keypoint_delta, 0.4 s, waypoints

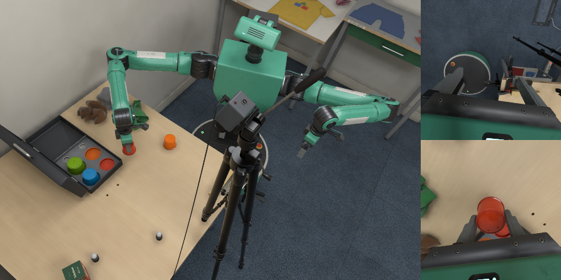R -254 1295 868, 1 100 1, 26 1 -97, 54. L 547 1127 800, 0 100 1, -64 0 -77, 110. Base. Camera 1418, 9 81 58, 99 -11 0

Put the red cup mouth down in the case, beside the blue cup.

R401512448500499495498499503 L500500500500500500500500500 B500500500
